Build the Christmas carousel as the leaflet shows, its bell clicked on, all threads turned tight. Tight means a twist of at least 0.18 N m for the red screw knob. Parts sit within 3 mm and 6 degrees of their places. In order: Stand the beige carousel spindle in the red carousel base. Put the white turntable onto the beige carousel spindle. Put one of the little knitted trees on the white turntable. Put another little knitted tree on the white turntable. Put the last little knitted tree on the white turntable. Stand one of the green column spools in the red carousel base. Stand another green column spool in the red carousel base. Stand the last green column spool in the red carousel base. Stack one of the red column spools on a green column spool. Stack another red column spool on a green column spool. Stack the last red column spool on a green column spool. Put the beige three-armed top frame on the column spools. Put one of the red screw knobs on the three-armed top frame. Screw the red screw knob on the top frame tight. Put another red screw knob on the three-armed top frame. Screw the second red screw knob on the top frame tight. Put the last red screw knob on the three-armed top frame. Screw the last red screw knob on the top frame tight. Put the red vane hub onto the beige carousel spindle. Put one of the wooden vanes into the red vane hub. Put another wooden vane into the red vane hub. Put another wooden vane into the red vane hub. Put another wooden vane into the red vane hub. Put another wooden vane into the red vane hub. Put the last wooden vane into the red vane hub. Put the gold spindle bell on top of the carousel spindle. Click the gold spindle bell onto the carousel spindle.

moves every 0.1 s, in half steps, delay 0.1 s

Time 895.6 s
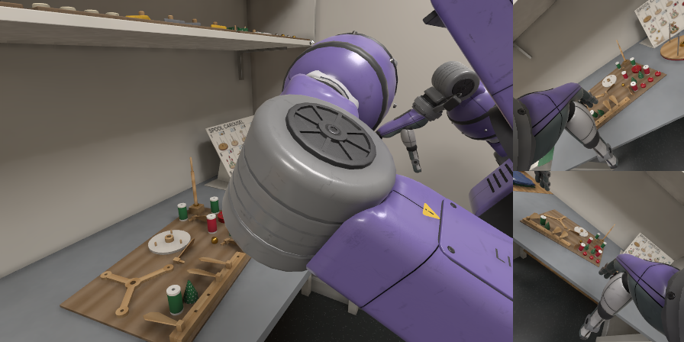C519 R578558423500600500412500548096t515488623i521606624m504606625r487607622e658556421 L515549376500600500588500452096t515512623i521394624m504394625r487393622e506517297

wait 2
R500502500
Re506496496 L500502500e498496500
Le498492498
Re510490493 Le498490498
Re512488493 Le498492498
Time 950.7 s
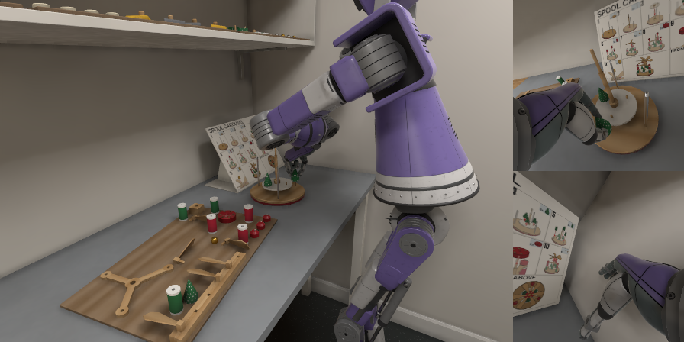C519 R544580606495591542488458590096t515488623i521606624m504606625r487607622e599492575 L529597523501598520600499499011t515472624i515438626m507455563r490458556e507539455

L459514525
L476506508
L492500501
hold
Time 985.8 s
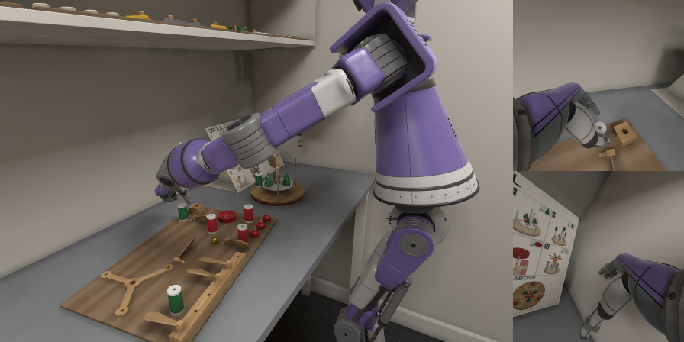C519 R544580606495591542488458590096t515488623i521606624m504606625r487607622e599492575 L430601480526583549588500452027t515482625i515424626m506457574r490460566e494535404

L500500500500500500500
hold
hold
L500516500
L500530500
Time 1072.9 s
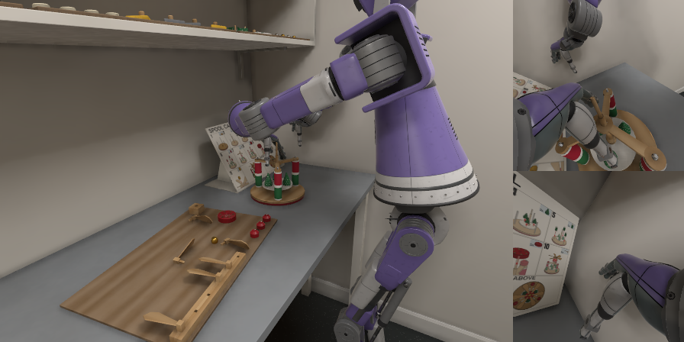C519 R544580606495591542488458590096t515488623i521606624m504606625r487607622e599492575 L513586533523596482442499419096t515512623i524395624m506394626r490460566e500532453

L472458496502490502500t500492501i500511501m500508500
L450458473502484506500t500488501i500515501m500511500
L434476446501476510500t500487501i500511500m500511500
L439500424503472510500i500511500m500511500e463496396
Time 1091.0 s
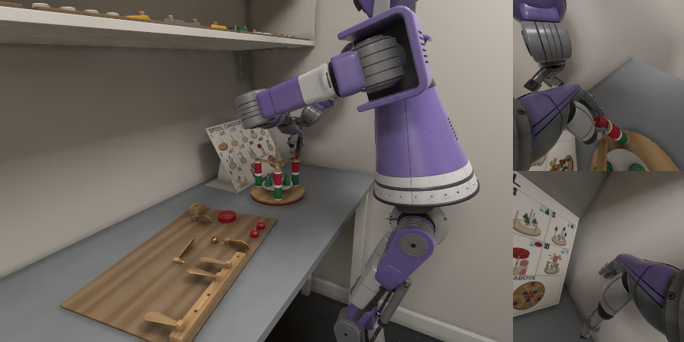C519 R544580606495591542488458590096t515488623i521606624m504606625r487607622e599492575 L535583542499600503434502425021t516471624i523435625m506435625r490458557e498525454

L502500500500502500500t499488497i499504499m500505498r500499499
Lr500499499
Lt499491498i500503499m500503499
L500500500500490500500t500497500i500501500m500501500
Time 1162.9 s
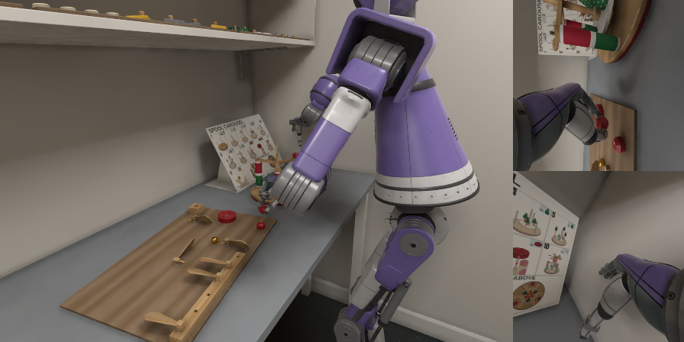C519 R544580606495591542488458590096t515488623i521606624m504606625r487607622e599492575 L498606471442572461558503419012t515472624i516435625m506456566r490459557e517560398

L449482481527484486500m500500497r500499499
L449486481529484484500
L453490481529484486500
L455492481529484486500
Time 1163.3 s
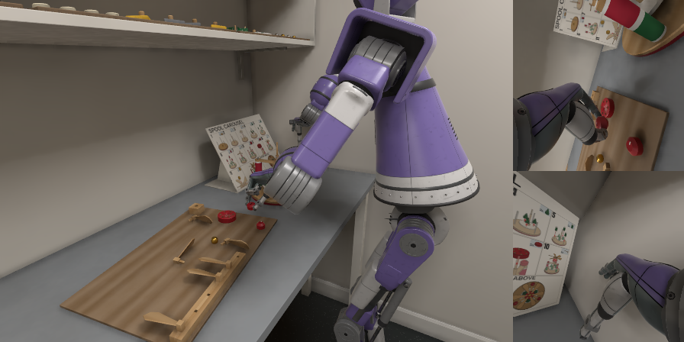C519 R544580606495591542488458590096t515488623i521606624m504606625r487607622e599492575 L488602467454584472568513428012t515472624i516435625m506456563r490458556e514554388

L457494483529484486500
L459496485527484486500
L459498485527484486500e492468468
L461498482529486486500
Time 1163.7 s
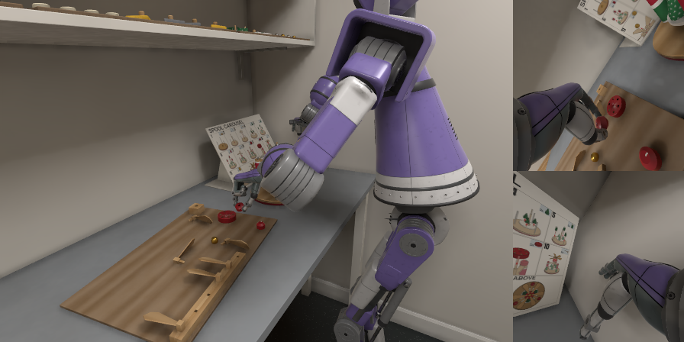C519 R544580606495591542488458590096t515488623i521606624m504606625r487607622e599492575 L479602464466593486578519440012t515472624i516435625m506456563r490458556e513547380

L461498482529484486500
L463502482527484486500
L461500484529484486500
L461502482529484486500
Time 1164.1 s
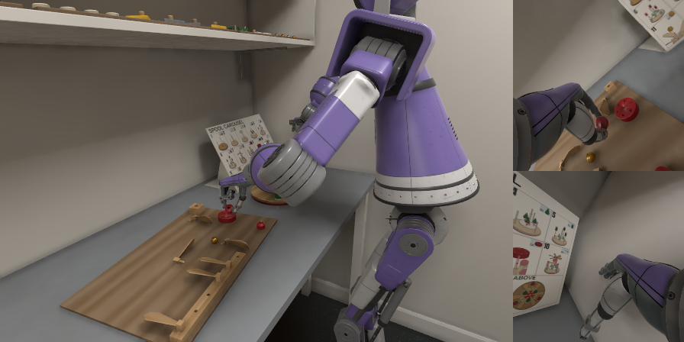C519 R544580606495591542488458590096t515488623i521606624m504606625r487607622e599492575 L471602461477597503587522455012t515472624i516435625m506456563r490458556e513542374

L463504482527486486500t503486496m500499500r500499500
L463504484527486486500
L461504482529484484500
L461506482529484486500
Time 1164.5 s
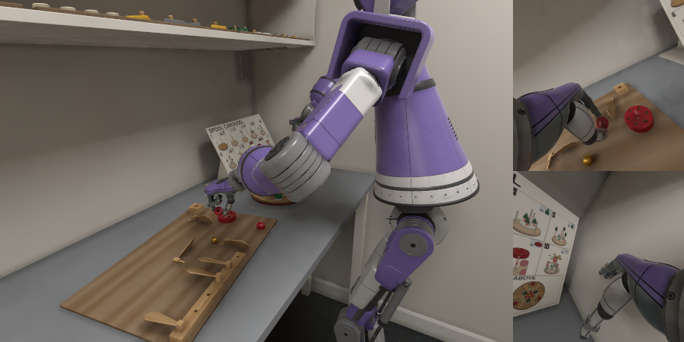C519 R544580606495591542488458590096t515488623i521606624m504606625r487607622e599492575 L463603458487597522593520470012t516472624i516435625m506455563r490457556e514538370

L461508482527484486500
L459508481527484486500
L459510481527484486500
L459514481527484486500
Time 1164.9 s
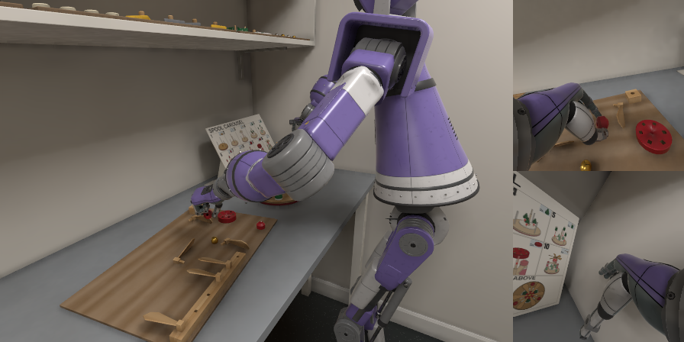C519 R544580606495591542488458590096t515488623i521606624m504606625r487607622e599492575 L454604455493591541598514486012t516472624i516435625m506455563r490457556e515538369

L455516481529484486500
L453522481529484486500
L455528483525484488500
L463538484523486488500
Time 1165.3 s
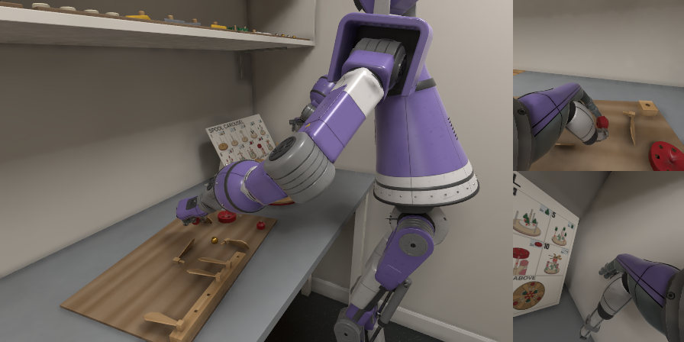C519 R544580606495591542488458590096t515488623i521606624m504606625r487607622e599492575 L445608451496580559600505500012t516472624i516435625m506455563r490457556e515541371

L475532488516490493500
L490514495506496498500
hold
hold
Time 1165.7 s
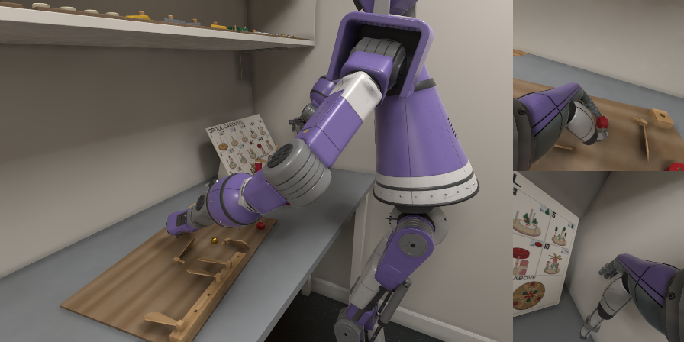C519 R544580606495591542488458590096t515488623i521606624m504606625r487607622e599492575 L440613449496574567600500505012t516472624i516435625m506455563r490457556e515543374

hold
L500504500t500486496
L500508500
L500510500
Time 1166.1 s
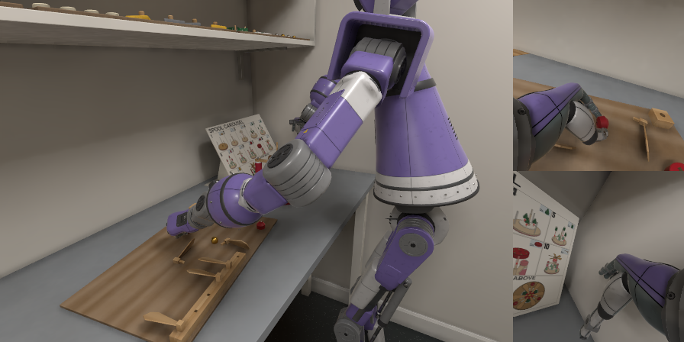C519 R544580606495591542488458590096t515488623i521606624m504606625r487607622e599492575 L440614449496574567600500505012t516472624i516435625m506455563r490457556e515544374

L500508500
L500508500
L500510500
L500510500
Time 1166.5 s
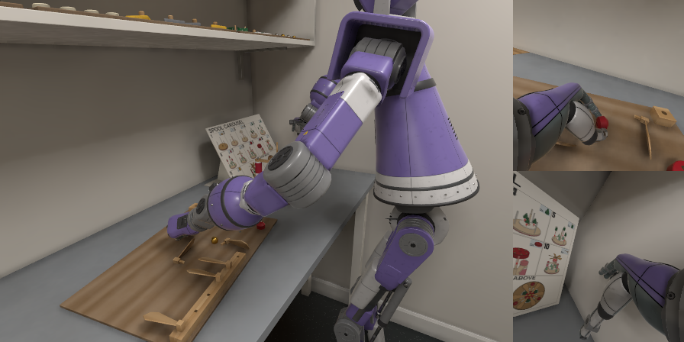C519 R544580606495591542488458590096t515488623i521606624m504606625r487607622e599492575 L440616449496575567600500506012t515472624i516435625m506455563r490457556e515545375

L500510500
L500508500
L500500500
hold
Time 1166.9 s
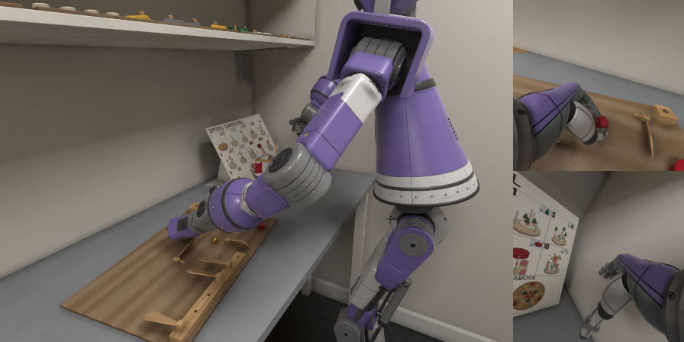C519 R544580606495591542488458590096t515488623i521606624m504606625r487607622e599492575 L440617449496574567600501505012t515472624i516434625m506455563r490457556e515545375

hold
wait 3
Li501513496
Lt501494499i500506499
Lt500501500i501500500
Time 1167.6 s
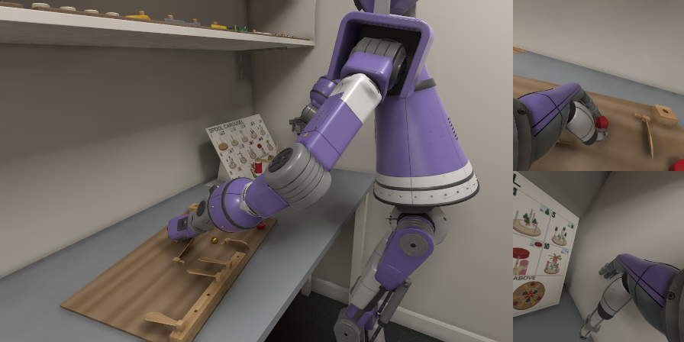C519 R544580606495591542488458590096t515488623i521606624m504606625r487607622e599492575 L440617449496574567600500506012t516472624i515434625m506455563r490457556e515545375

Li501499500
Lt500502500i501499500
Lt500502500i500498500
Lt500503500i500497500
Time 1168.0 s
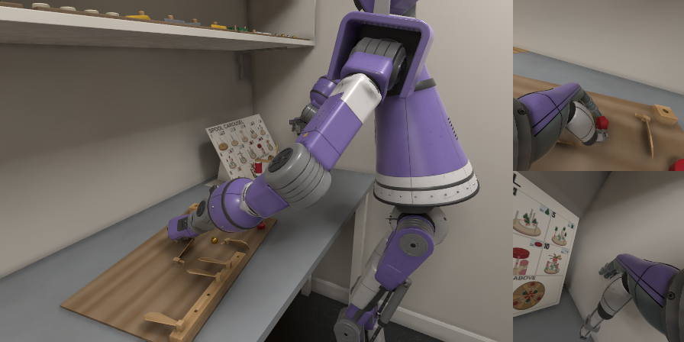C519 R544580606495591542488458590096t515488623i521606624m504606625r487607622e599492575 L440617449496575567600500506016t515474624i516432626m506455563r490457556e515545375

Lt500505500i499495500m500501505r500502504
Lm500502507r500503506
Lm500502508r500503507
Lm500500506r500501506
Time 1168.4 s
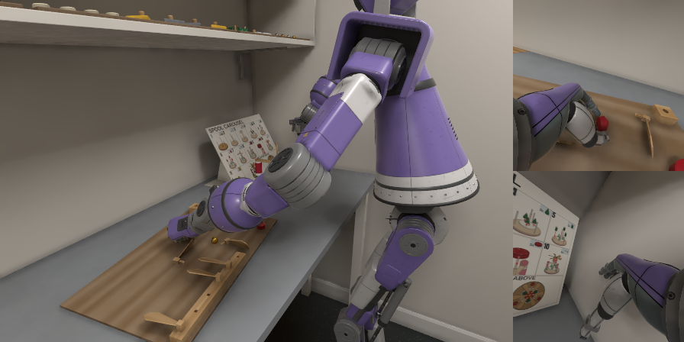C519 R544580606495591542488458590096t515488623i521606624m504606625r487607622e599492575 L440617449496575567600500506022t515479624i516427626m506457570r490460562e515545375

L500498502492500499500m500499504
L500496504480500497500
L498496504472500498500r500500501
L500496504468500498500m500500501
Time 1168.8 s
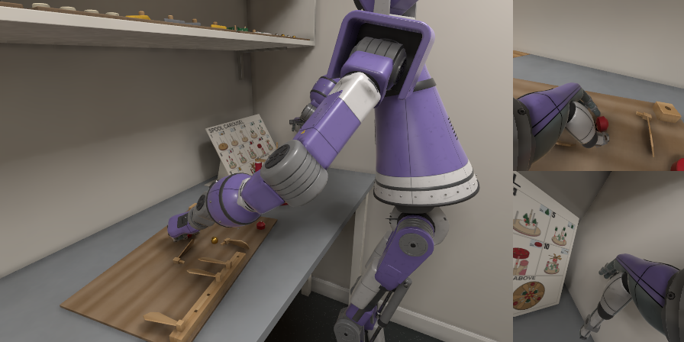C519 R544580606495591542488458590096t515488623i521606624m504606625r487607622e599492575 L440616450497582557600500506023t515479624i515427626m506456573r490460565e513543376

L500496504466500498500
L500498504468500498500
L500498506468500498500
L499496508468500498500
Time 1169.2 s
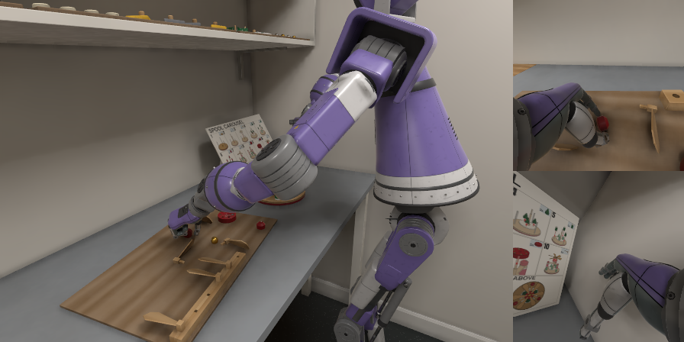C519 R544580606495591542488458590096t515488623i521606624m504606625r487607622e599492575 L440616450498594535600500506023t515479624i515427626m506456574r490460566e509542380

L499498508468500498500
L498498506468500498500
L500498506470500498500
L500498506468500500500
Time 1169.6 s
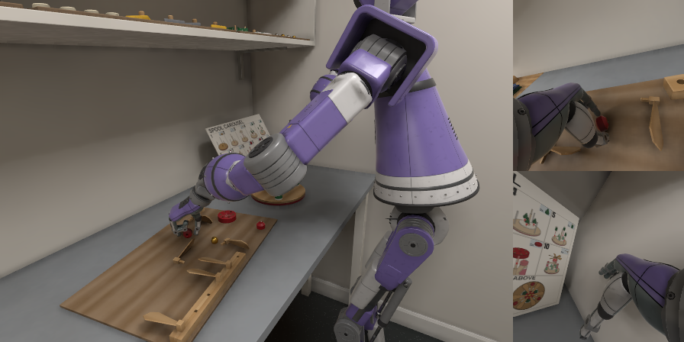C519 R544580606495591542488458590096t515488623i521606624m504606625r487607622e599492575 L440616450500599512600499506023t515479624i515427626m506456574r490460566e505543387

L500500506468500500500
L501500508468500498500
L498500506468500498500
L498502506468500498500
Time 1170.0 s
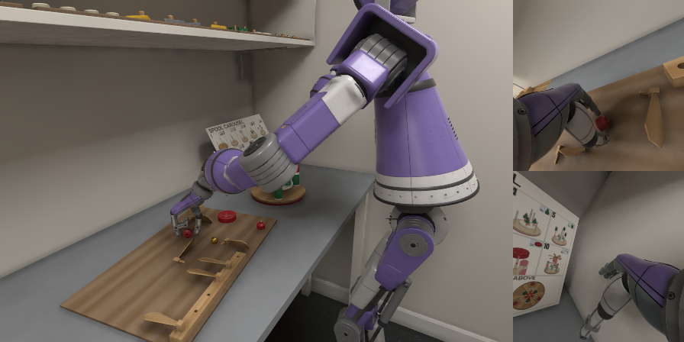C519 R544580606495591542488458590096t515488623i521606624m504606625r487607622e599492575 L440616451501599487600500506023t515479624i515427626m506456574r490460566e502545396

L498502506468500498500
L500502506470500498500
L501502508468500498500
L500502506468500498500e490498557
